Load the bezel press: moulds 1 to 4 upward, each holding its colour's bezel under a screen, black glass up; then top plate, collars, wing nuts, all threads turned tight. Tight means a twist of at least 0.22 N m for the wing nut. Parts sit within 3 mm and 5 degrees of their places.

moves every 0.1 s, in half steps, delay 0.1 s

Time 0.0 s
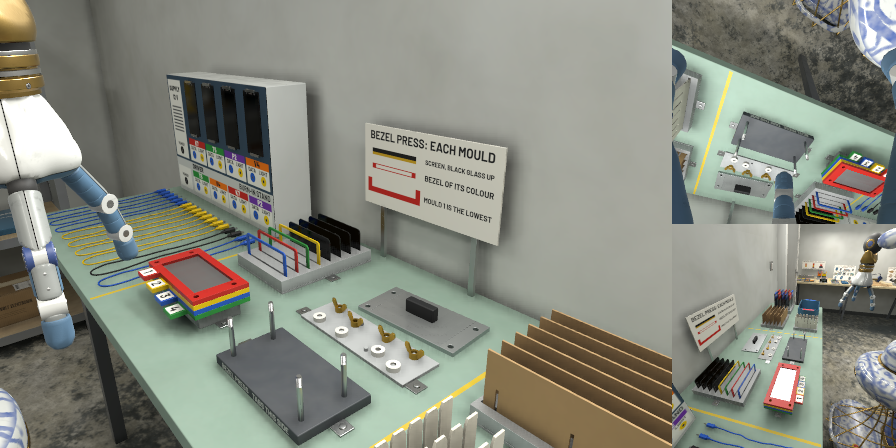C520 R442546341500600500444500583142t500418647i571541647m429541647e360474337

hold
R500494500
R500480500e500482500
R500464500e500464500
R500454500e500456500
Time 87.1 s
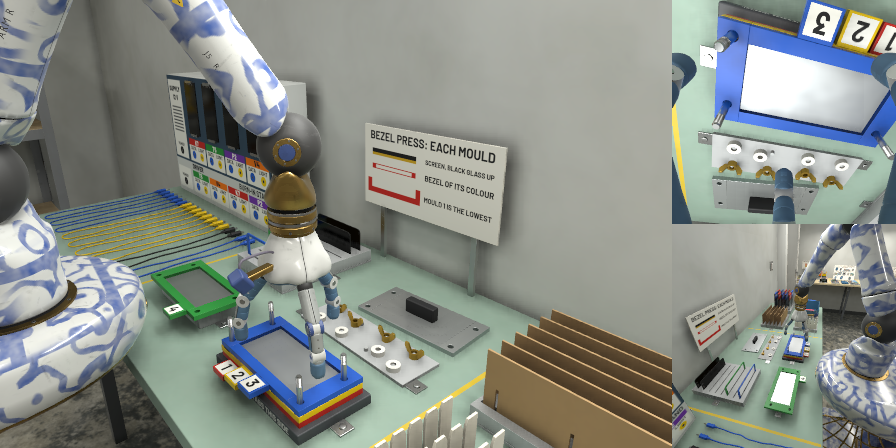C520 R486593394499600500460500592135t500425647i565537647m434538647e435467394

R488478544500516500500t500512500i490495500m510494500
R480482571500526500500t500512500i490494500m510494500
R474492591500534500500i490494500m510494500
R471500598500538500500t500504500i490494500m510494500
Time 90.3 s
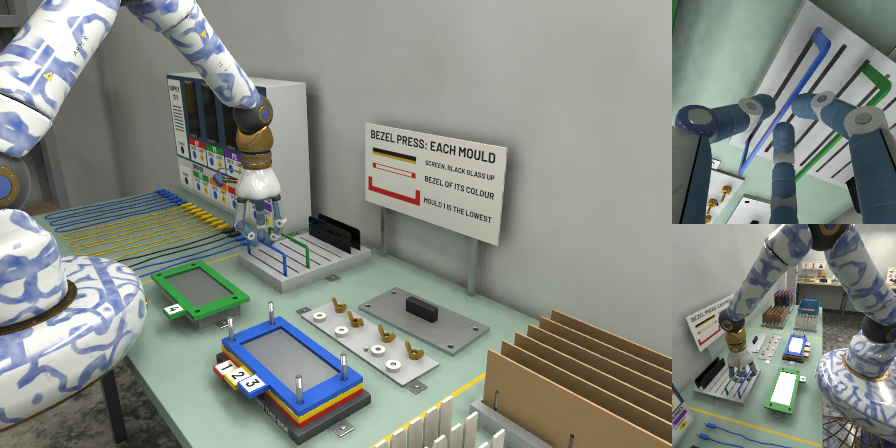C520 R460598492500600500577500564016t500484647i514507647m486508647e423478446

hold
hold
Rt500503500i497499500m502499500
Rt500505500i496498500m504498500
R500500500t500505500i495498500m504498500
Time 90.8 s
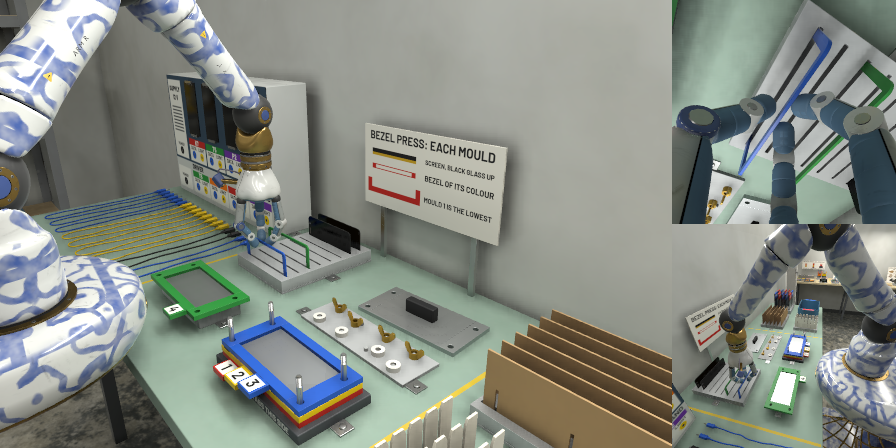C520 R460598491500600500577500564013t500485647i513507647m487507647e423478446

Rt500505500i495497500m505498500
Rt500505500i495497500m505497500
Rt500500499i495497500m502498500
Rt500504498i496497497m504497498
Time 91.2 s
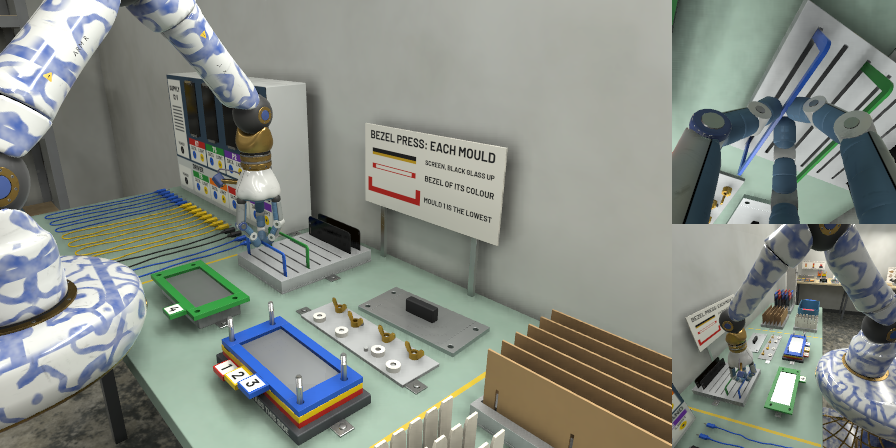C520 R460598491500600500577500563004t500490648i508506648m491506647e423478446

Rt500510495i489493492m511493493
Rt500516492i483489487m518489487
Rt500517490i482488486m519488486
R500498500
R500488500m517489487
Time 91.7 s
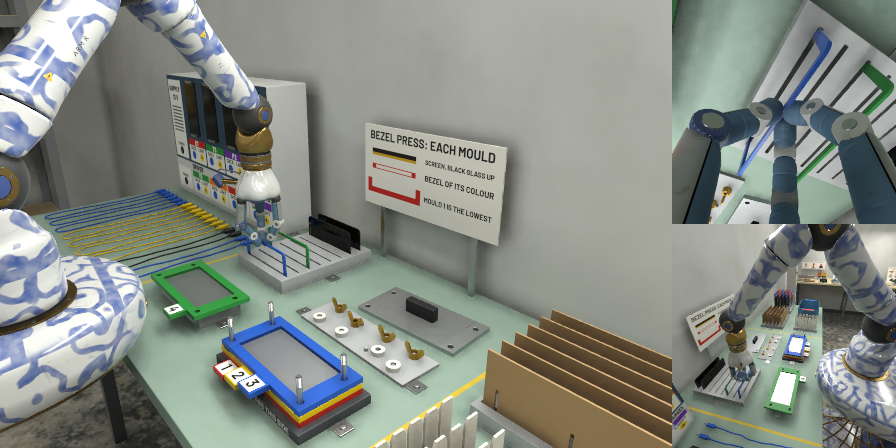C520 R460598491500600500577500564000t500491646i505504646m494504646e423478446

R500474500t500516491i483488487e485490494
R500458500
R501444498
R507428483498500504500
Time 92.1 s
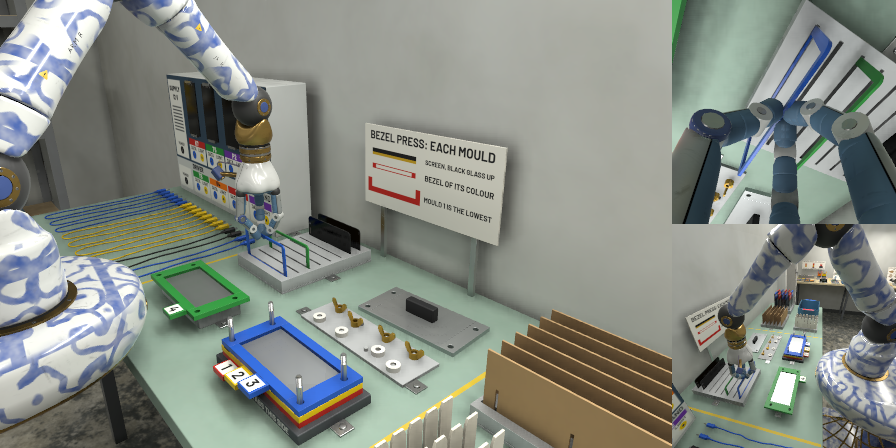C520 R460593492500600500577500564000t500491646i505505646m494505646e420476444

R514420465494500506500
R523444435489500512500
R532474410483500518500
R537490400482500522500
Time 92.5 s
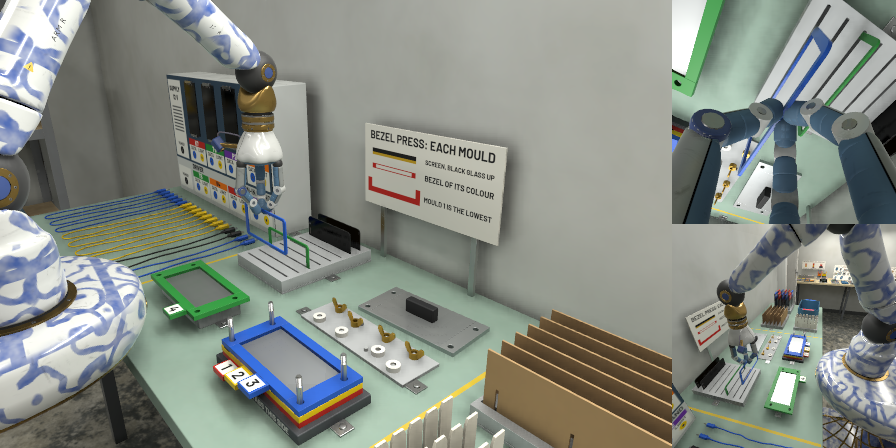C520 R462578483495600496577506563000t500491646i505505646m494505646e419470436

R538494395482500522500
R536494394482500520500
R536494394482498520500
R537496397482500522500
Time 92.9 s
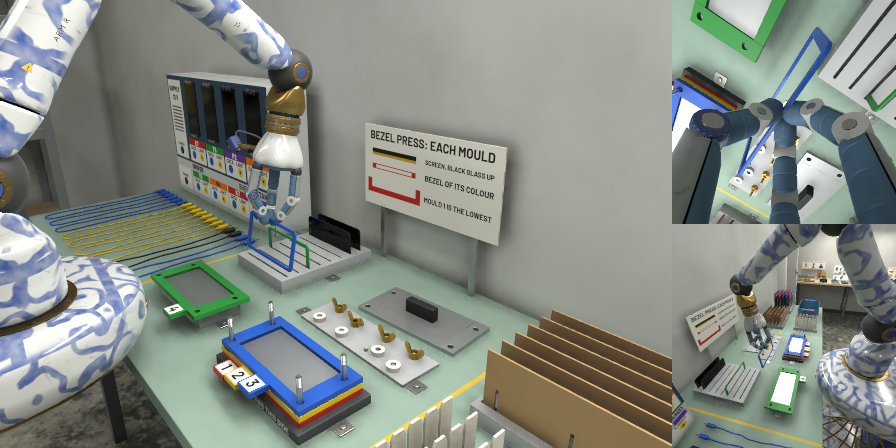C520 R470576461480597484575525561000t500491646i505505646m494505646e426471432

R537496397482500522500
R538502395482500520500
R537510397482500520500
R536522399482500520500
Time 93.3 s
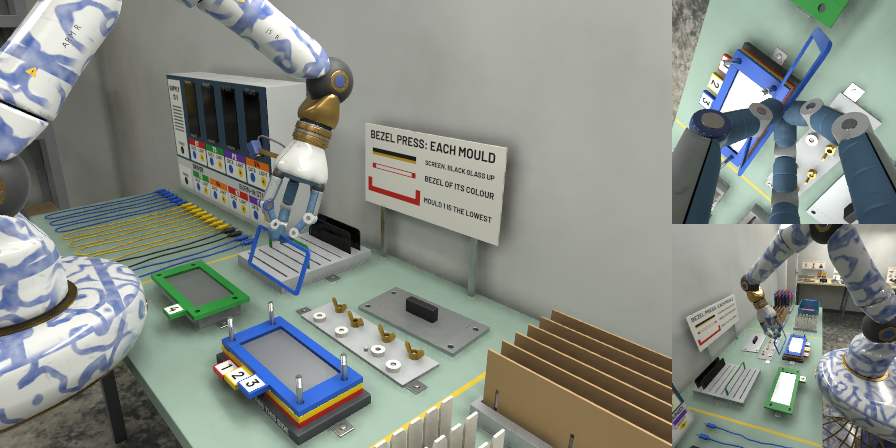C520 R477575438465590472569544557000t500491646i505505646m494505646e436475429

R534530402482498520500
R528540409483498518500
R521548423484500517500
R507548452486500513500
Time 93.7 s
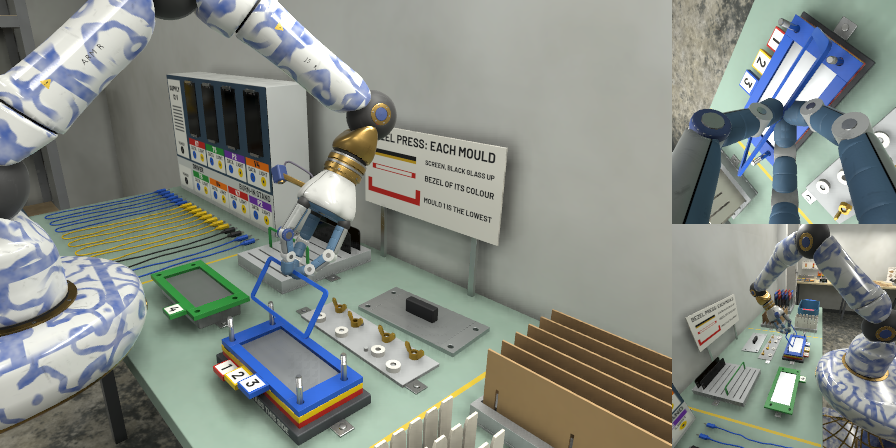C520 R484581416452579462561561551000t500491646i505505646m494505646e448485427

R499542481491500509500
R495526497494498503500
R496514498
R498504499500500500500
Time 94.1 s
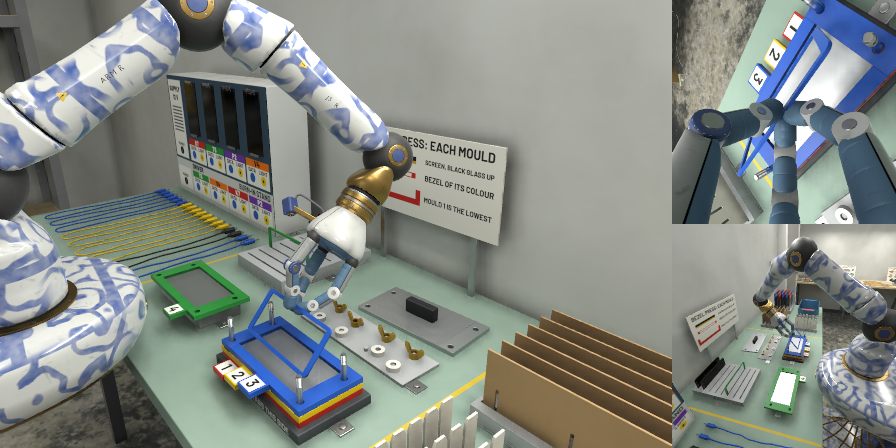C520 R485590410447572456556569546000t500491646i505505646m494505646e455494428

hold
hold
R496506500496496498500
R492510498494494494500
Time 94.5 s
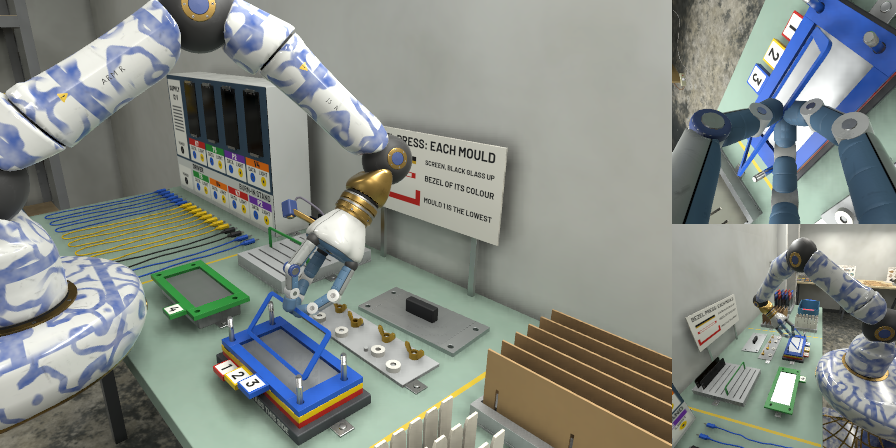C520 R485590410446572456556569546000t500491646i505505646m494505646e455494428

R492512498496496495500
R494512499497498496500
R496510500
R495504502500500500500
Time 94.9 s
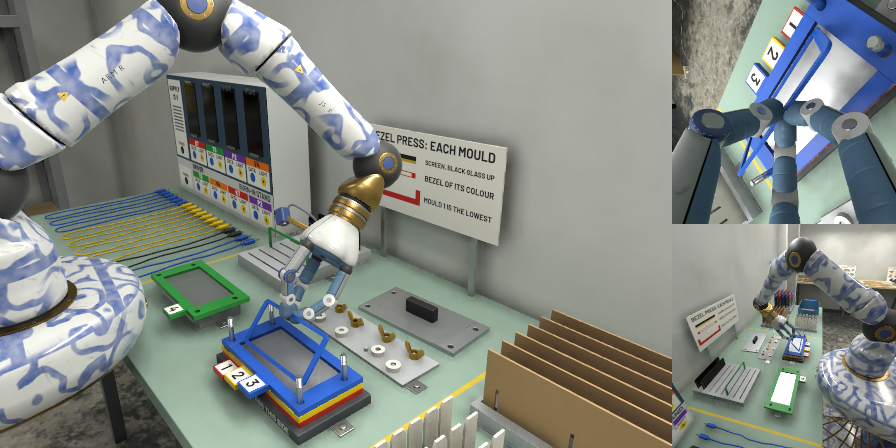C520 R483593409450572452556569545000t500491646i505505646m494505646e454494430

R495504497503502504500
R498504495504504505500
R499504493505504503500
R499504493504504502500
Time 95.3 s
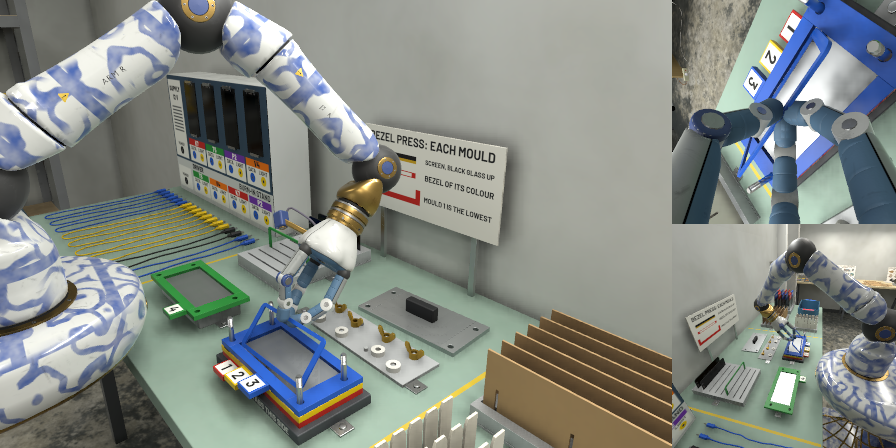C520 R482594409448572454556569546000t500491646i505505646m494505646e455494430

R498502495
hold
hold
Rt500512494i486491491m514491491
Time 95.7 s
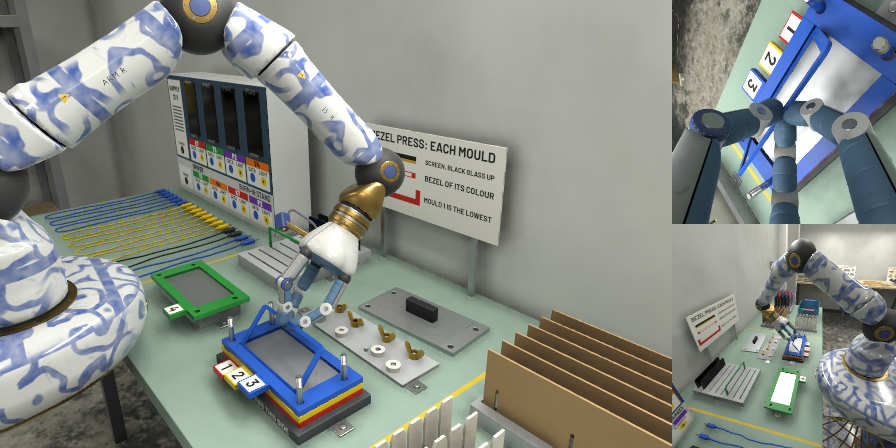C520 R482595408447572456556569546000t500491646i505505646m494505646e455494428

Rt500504498i495497497m505497497
Rt500499500i501500500m499500500
Ri501500500m499501500
Rt500499499i501501499m499501499
Rt500498499i502501499m498501499
Rt500495500i506502500m496502500
Rt500495500m495502501
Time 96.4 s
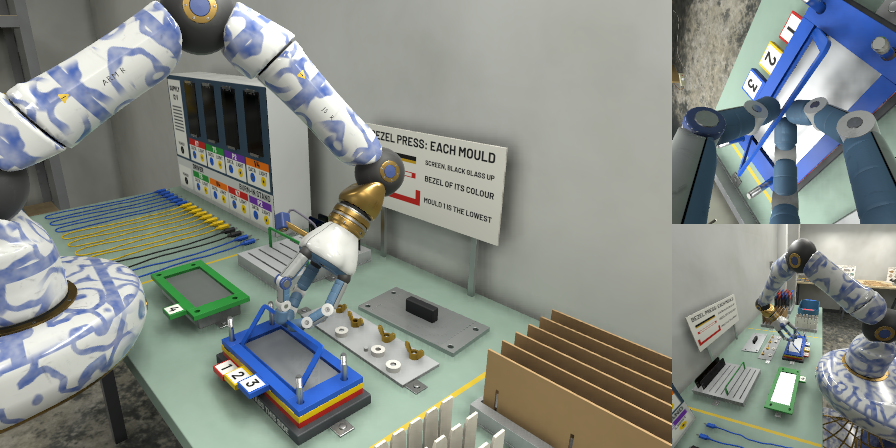C520 R482595408447572456556569546006t500487646i508506645m491506645e455494428

Rt500498500
hold
R502502501i502500500
R506510506m499500500
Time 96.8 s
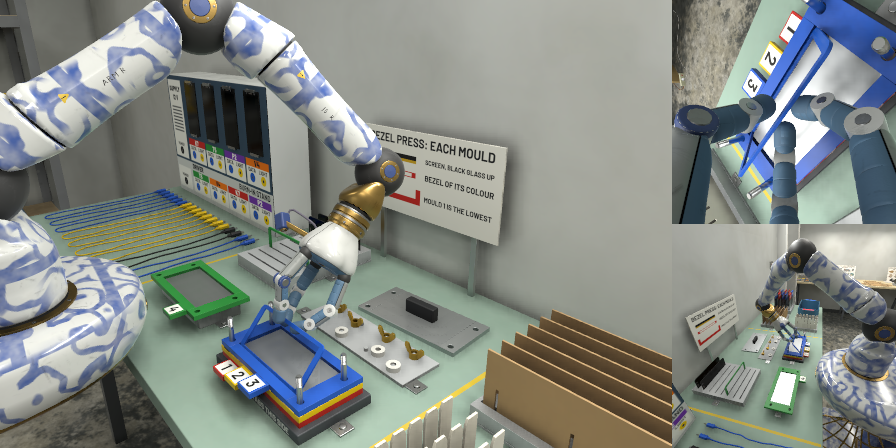C520 R482595408447572456556569546014t500484646i513508646m487508646e455494429

R513518509
R513520509
R510520507
R508520506
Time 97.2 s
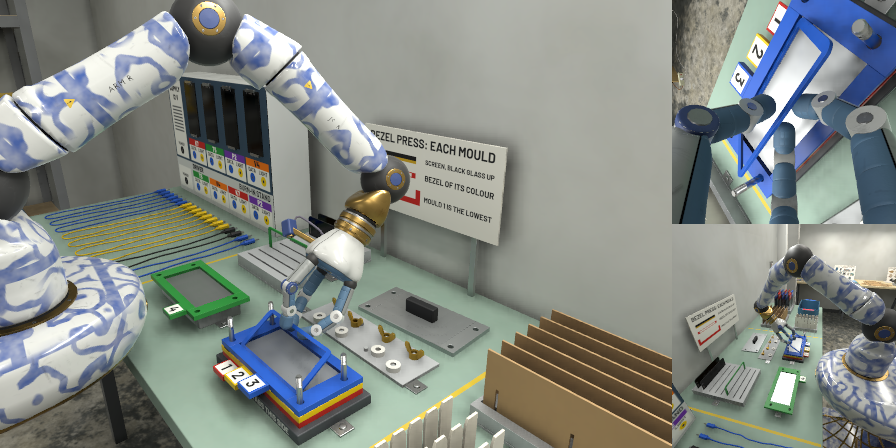C520 R484598409447572456556569546015t500484646i514508646m487508646e457498429

R508518506
R508512506
R508506506
R510502507
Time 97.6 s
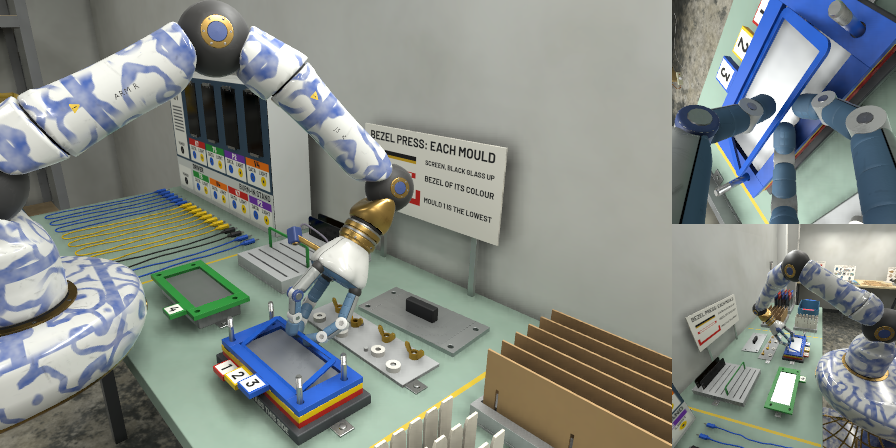C520 R486602411447572456556569546015t500484646i514508646m487508646e459502430

R510500510
R512496511
R510488510501500498500
R500470516509502491500
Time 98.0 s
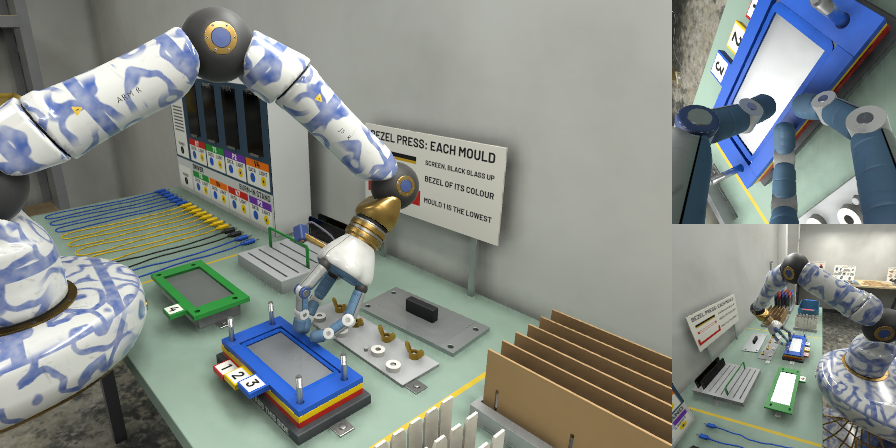C520 R489601413447572456556569546015t500484646i514508646m487508646e460504431

R492452523517500482500
R488448523518500478500
R490454519516500479500
R492468514512500486500
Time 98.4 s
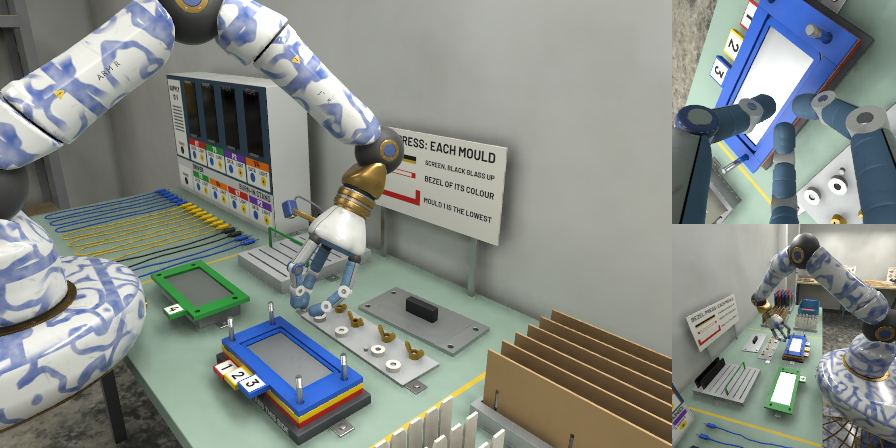C520 R487592418457583465564556553015t500484646i514508646m487508646e453491428

R495480509506500492500
R498490504
hold
hold
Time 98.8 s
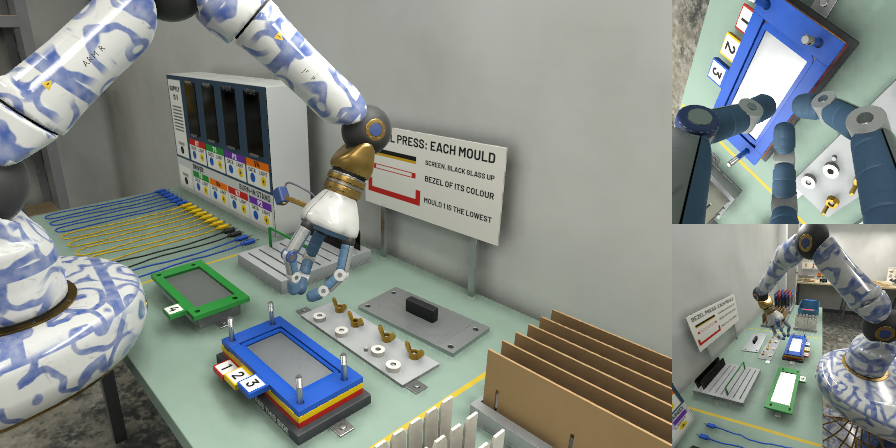C520 R487589420462587468567550555015t500484646i514508646m487508646e448484426

hold
R501500523504500497500
R501500548506500494500e490500519
R500500568506500492500
R501500580507500490500
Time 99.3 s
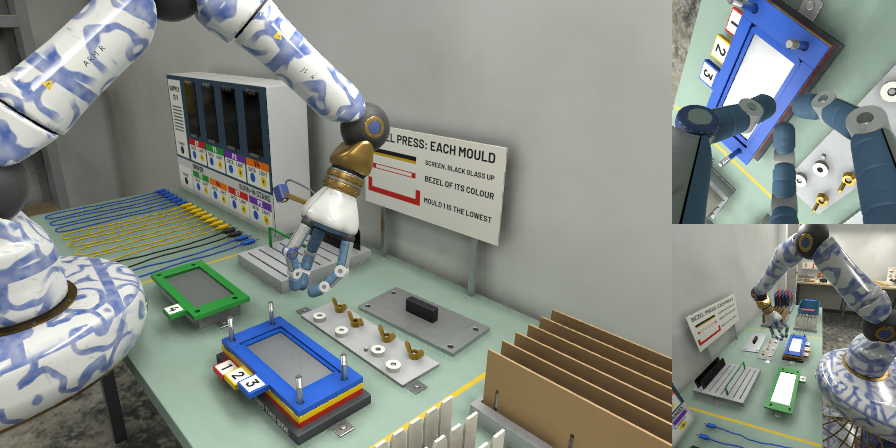C520 R487589424464588470568547556015t500484646i514508646m487508646e447484428

R502500590510500490500
R502500598511500488500
R503500601511500488500
R503500601511500488500
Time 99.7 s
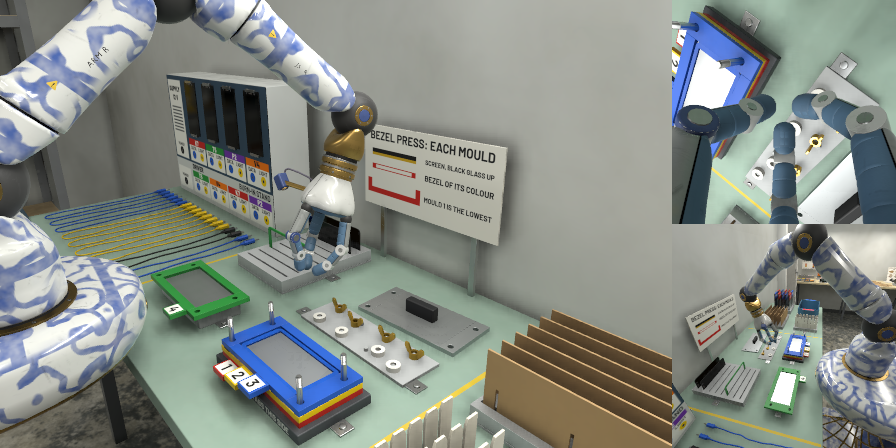C520 R488589444471592475571538559015t500484646i514508646m487508646e444485434

R503500601511500488500
R502502603511500488500
R503502601511500488500
R503500601511502488500
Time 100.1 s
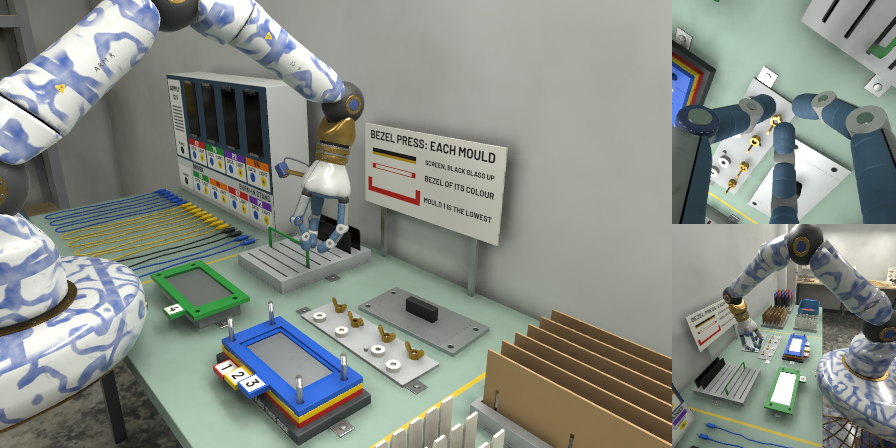C520 R488589466479596482574527561015t500484646i514508646m487508646e442488441

R503500601511502488500
R503502601511500488500
R503502601511500488500
R503500601511500488500
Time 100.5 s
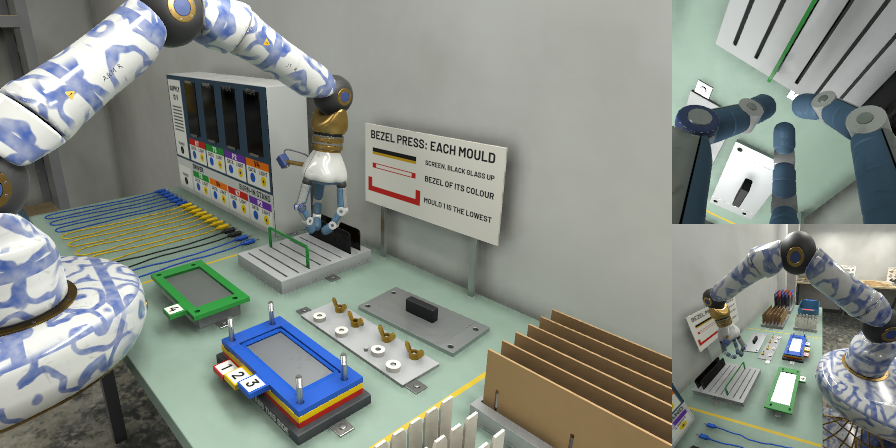C520 R489589489488599490576516563015t500484646i514508646m487508646e440493448

R503500601512500486500
R505502598511500488500
R503502579508500489500
R502502556506500492500
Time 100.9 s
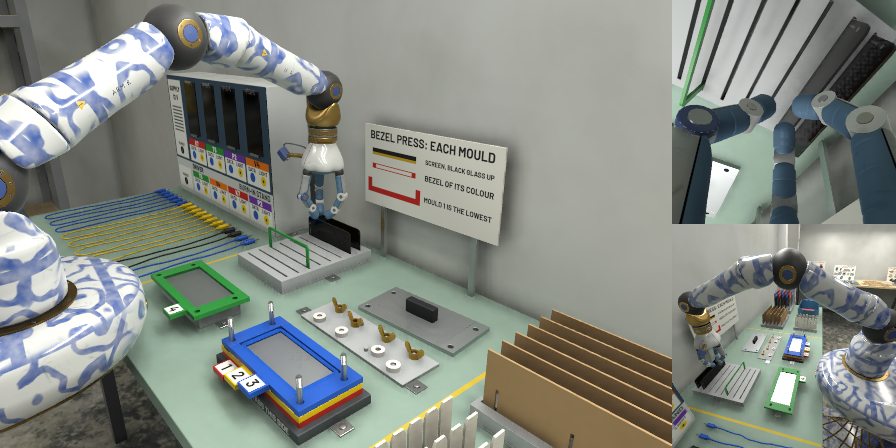C520 R490590511496600497577505563015t500484646i514508646m487508646e439503456

R501500528
hold
hold
R501498498
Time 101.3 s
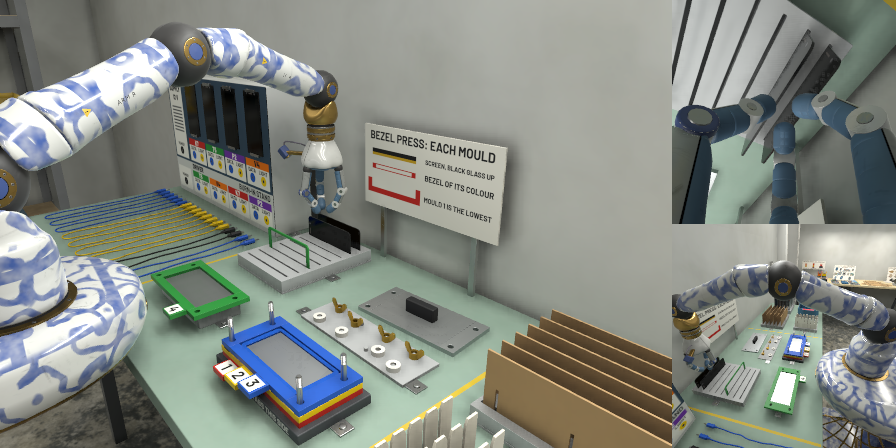C520 R490590519500600500577500563015t500484646i514508646m487508646e438507459

hold
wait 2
R503498499
hold
hold
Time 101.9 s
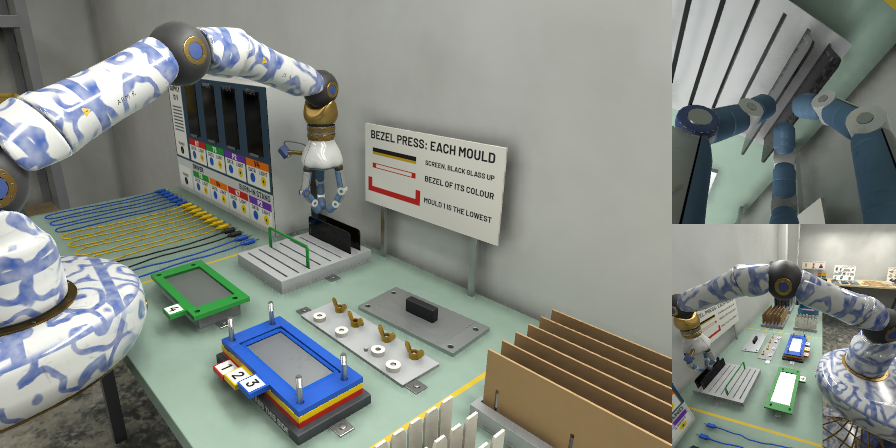C520 R490590519500600500577500563015t500484646i514508646m487508646e438507459

hold
R501524494
R504546488
R505542491
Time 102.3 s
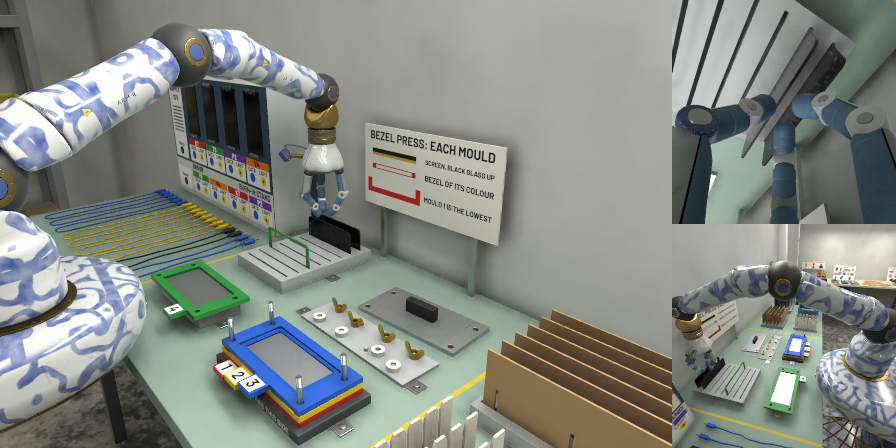C520 R491593518500600500577500563015t500484646i514508646m487508646e439508459

R502524496
R498510499
hold
hold
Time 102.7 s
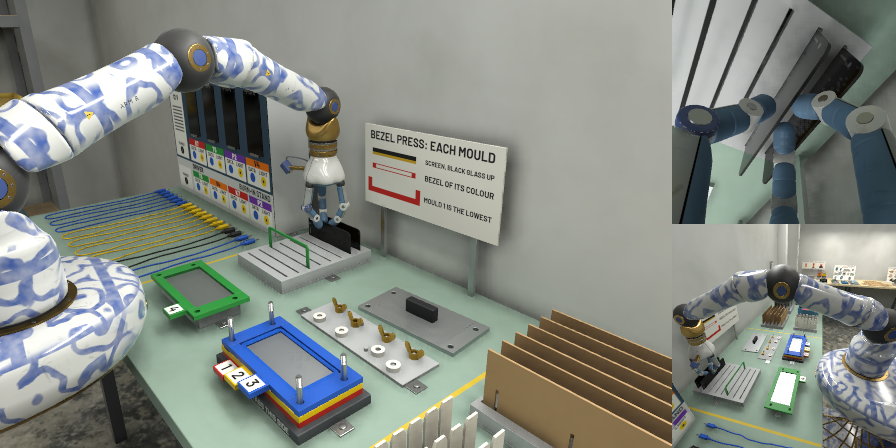C520 R491598517500600500577500563015t500484646i514508646m487508646e439510460

hold
Rt500504500i497498500m504497500
hold
Rt500504500i497498500m504497500
Rt500504500i496498500m504497500
Rt500504500m505497500
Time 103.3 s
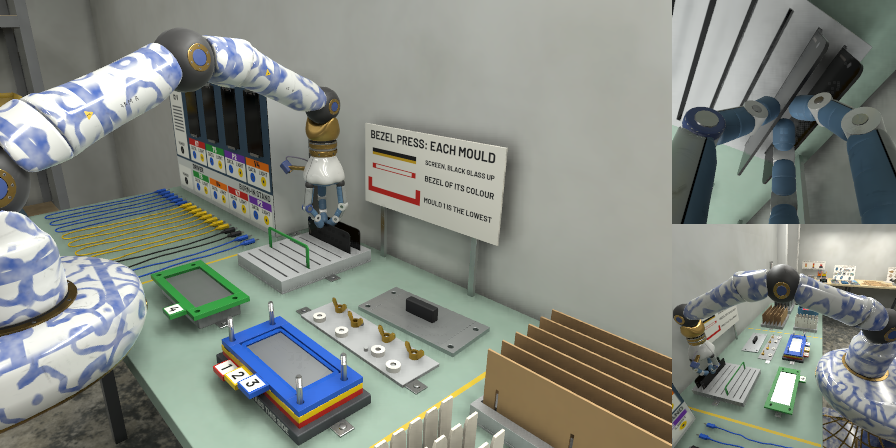C520 R491598517500600500577500563008t500488646i511506646m490506647e439510460

Rt500499500i496498500m500500499
Ri496498500
Ri495497500m499500499
Rt500504498i497498498m504497498
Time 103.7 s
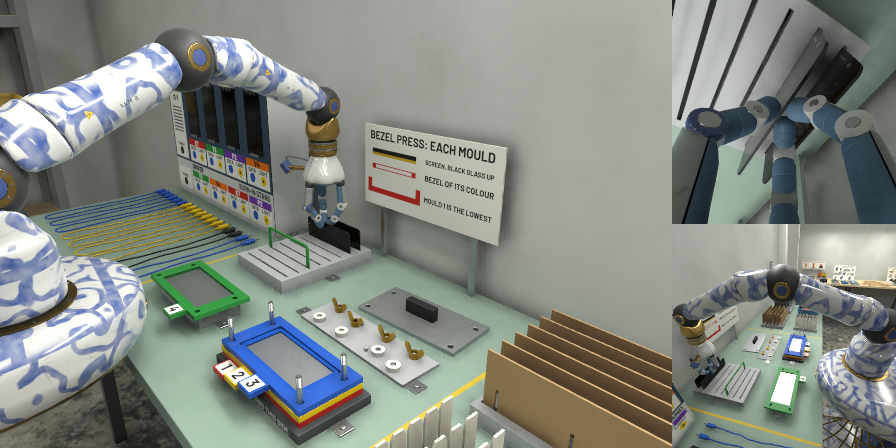C520 R491598517500600500577500563005t500488647i508505647m491505646e439510460

Rt500510496i490494493m512493494
Rt500515492i484490487m518489488
Rt500516491i482489486m518489487
R500494500
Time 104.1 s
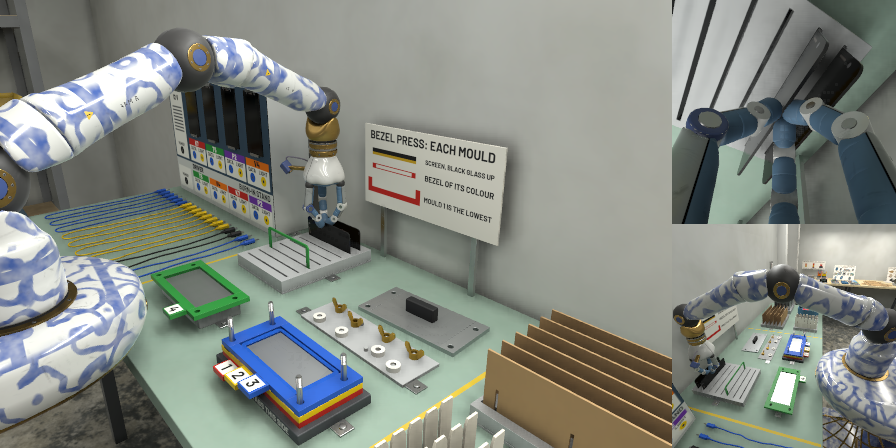C520 R491598517500600500577500563000t500490646i506504646m494504645e439510460

R500482500t500515492
R500466500
R500452500
R500434491
